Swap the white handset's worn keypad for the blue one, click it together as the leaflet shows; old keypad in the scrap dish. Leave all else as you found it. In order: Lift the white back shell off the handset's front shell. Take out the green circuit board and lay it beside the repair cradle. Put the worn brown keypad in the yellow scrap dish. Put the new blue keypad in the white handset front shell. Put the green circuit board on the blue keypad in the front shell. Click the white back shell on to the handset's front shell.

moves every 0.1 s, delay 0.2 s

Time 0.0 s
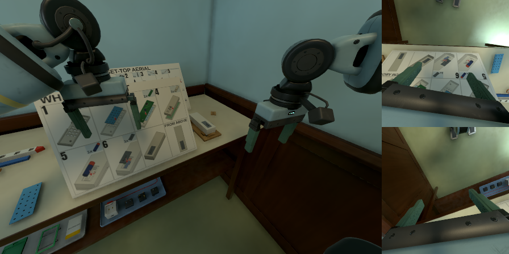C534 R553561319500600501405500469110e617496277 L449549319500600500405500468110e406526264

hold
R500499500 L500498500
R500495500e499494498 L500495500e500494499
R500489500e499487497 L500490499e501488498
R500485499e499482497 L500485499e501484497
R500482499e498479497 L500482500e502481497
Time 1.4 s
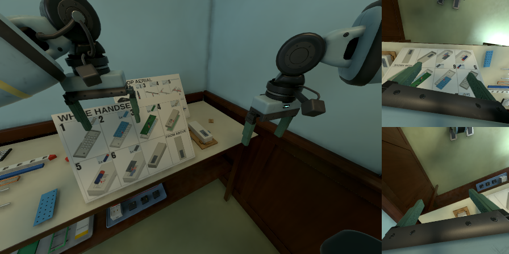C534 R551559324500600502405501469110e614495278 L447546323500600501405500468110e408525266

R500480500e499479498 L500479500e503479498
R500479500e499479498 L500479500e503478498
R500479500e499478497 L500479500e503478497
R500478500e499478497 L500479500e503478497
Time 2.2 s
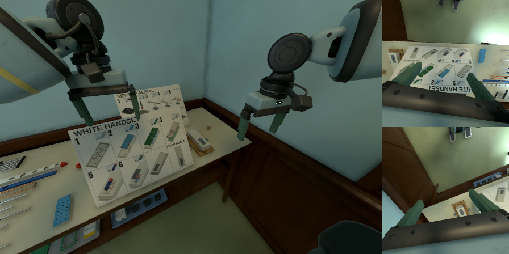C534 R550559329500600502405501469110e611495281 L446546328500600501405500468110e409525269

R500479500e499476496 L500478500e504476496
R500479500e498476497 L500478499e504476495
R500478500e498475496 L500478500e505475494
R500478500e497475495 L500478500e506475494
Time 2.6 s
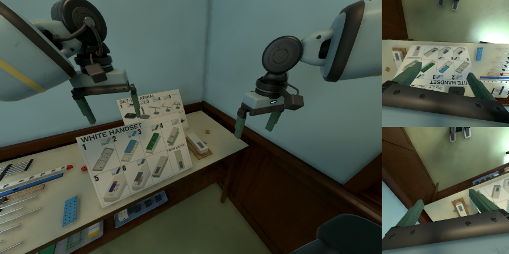C534 R549560333500600502405501469110e609495284 L445547332499600501405499468110e409525271

R500480500e497477496 L500480500e506477494
R500481499e498478496 L501481500e507478493
R500482500e497478496 L501482500e508477493
R500482500e496478496 L500482500e509477492
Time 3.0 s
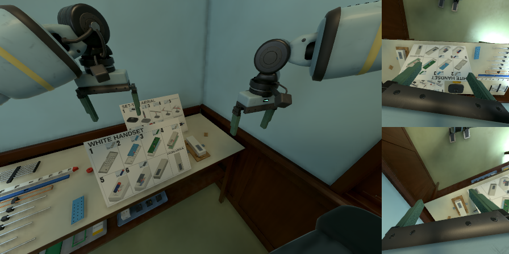C534 R547562338500600502405501469110e606495287 L443548337499600501405499469110e410525274

R500485500e496480497 L499486501e511480492
R500488501e495481497 L499490501e513481491
R500494501499500500500e494486499 L500495502499500499500e513486493
R500500501 L500501502e509494497
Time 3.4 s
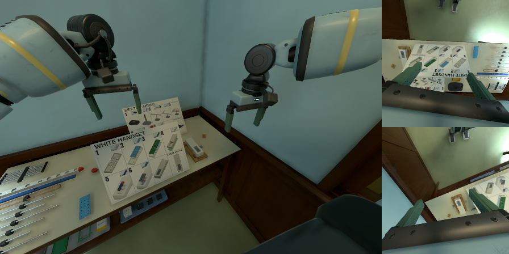C534 R544564346500600502405501469110e602496294 L440552345499600501405499469110e412525279

R500504501 L499506502e503502501
R499499501500500500500
hold
hold
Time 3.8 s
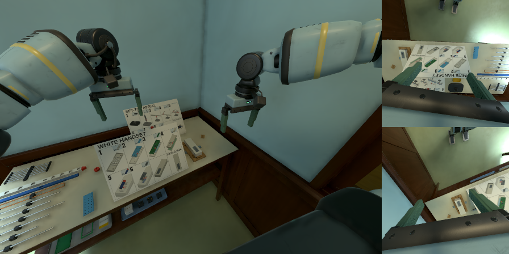C534 R543569351500600501405500469110e598496298 L439556350500600500405500469110e415526281

hold
R519491492503501502460e532513488 L505505497501500500460
R536486484506502505460e556523474 L509513494502499501460e487502496
R540495477505502512465 L515520490503499502464e483505495
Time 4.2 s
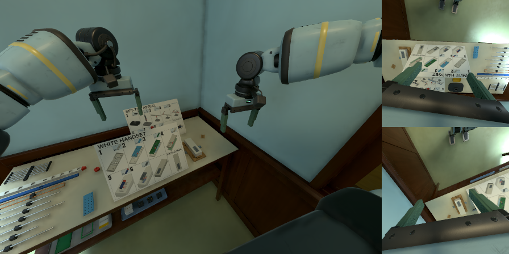C534 R543568351500600500405500469110e598496298 L439556350500600500405500469110e415526281

R531509473502501517500 L519525487503500501500e483510496
R514526474499499522500 L520532486503500501500
R498539478496497526500 L521535486504499501500
R487545483494497528500 L522536486505499501500
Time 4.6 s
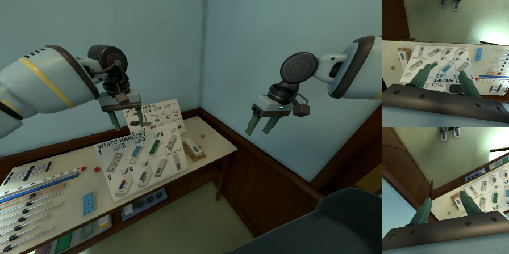C534 R558567342484598507405487471068e624511286 L444565346498600504405499468068e408529280

R482545487493499528500 L523535485505499502500
R481545489493500527500 L523535484504499502500
R483546492494502525500 L522536484504499501500
R485546495495504522500e501551483 L522536485505499501500
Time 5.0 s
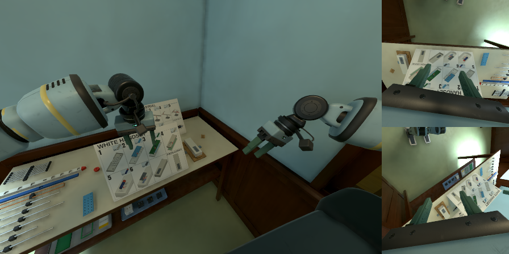C534 R553588333442581498422443472068e637544278 L456582339495599512406499466068e404536279

R487546496497505519500e497551483 L522535485505500502500
R487547497499504516500 L523535485504500502500
R487549498500503512500 L523537485504499501500
R482545500503499507500 L522535486505499501500
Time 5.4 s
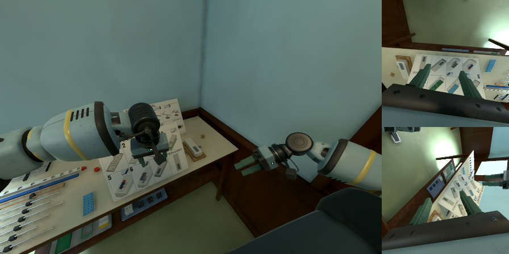C534 R548605331421561497441422479068e638567271 L464596333492598519406499466068e405543280

R475544500504495503500 L522536485505499502500
R465538502504490497500e469541518 L522536485505500502500
R459532503503485491500e461536531 L522536485505500502500
R458525505501484485500e456528541 L521534486504499501500
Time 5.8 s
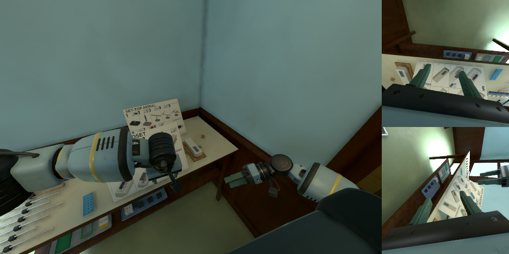C534 R538628330414551495452416475068e631587269 L476614326489596526407499464068e410551283

R460522506498484480500 L520533486504499501500
R463519508496485474500 L520532486505500502500
R466515510495488468500 L521533486505500502500
R470512511495492463500 L520532487504499501500
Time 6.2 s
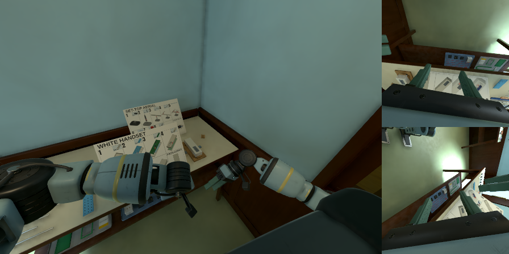C534 R520640332432569475441428463068e612601286 L485629319487594532407500463068e418559285

R476507511497496461500 L517527489504499501500
R481501510499499463500 L513520491503500501500
R485497509501502467500e443476528 L509514494502500501500
R488495507502502473500e454473523 L505508497
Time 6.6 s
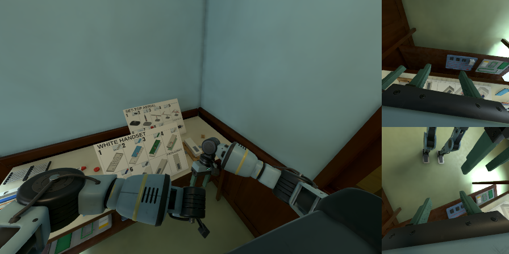C534 R508645336480591464415465460068e583598308 L494642314484591538407500462068e428568285

R492496505502501481500e466476516 L502503499
R495499503501501489500e479486509
R498498502501501496500
R500500500500500499500
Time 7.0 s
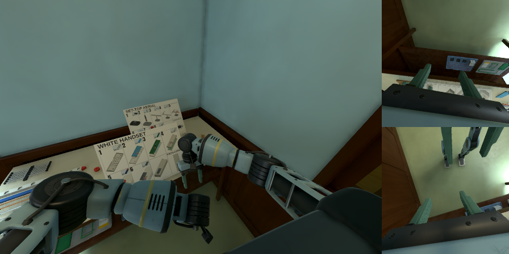C534 R503644339513593466408498462068e563588318 L496645313484591539407500462068e432571285

hold
hold
Re502495503
Re504486507
